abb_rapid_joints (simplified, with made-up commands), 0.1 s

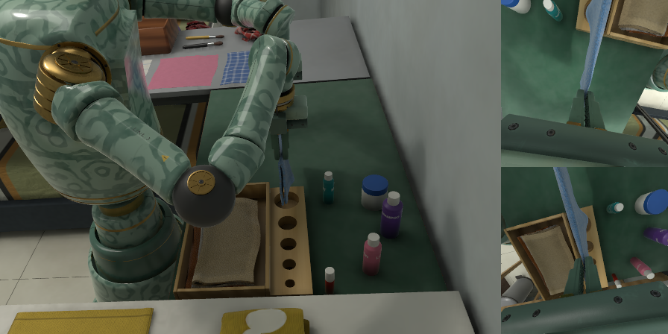R joints 70 47 -57 119 131 -138 36, 427 -219 969, 0 0 -100, 99 -16 0, 6. L joints 83 7 -74 90 122 -132 28, 455 -19 964, -1 1 -100, -99 17 1, 4. Torso joints 309. Base. Camera 343 -954 1537, 2 78 -63, 99 -11 -10
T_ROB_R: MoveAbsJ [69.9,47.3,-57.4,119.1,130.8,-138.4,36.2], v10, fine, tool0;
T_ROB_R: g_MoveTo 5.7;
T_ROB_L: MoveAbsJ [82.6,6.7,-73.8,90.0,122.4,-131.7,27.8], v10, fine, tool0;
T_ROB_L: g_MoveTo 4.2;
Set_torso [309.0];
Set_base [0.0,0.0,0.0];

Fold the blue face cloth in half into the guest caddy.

T_ROB_R: MoveAbsJ [66.4,52.2,-53.5,120.4,131.1,-138.8,32.2], v200, fine, tool0;
T_ROB_R: g_MoveTo 7.3;
T_ROB_L: MoveAbsJ [82.9,1.4,-74.5,85.9,120.9,-130.8,28.3], v300, fine, tool0;
T_ROB_L: g_MoveTo 1.2;
Set_torso [310.0];
